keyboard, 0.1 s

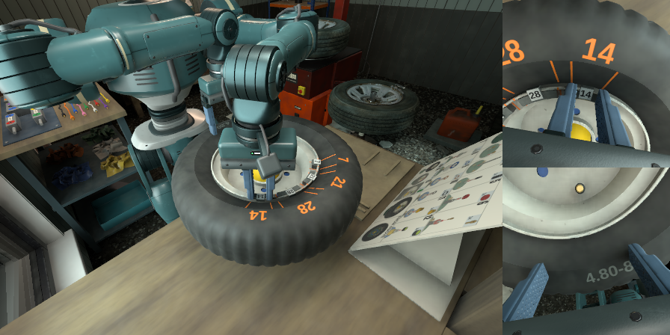R -68 299 517, 0 100 0, -83 0 -55, 90. L -2 309 287, 0 100 1, -100 0 9, 22. Base. Camera 526, -4 66 75, 100 6 0

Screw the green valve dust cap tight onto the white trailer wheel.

R> a3 r9 s2 L> d2 r11 w2 q2
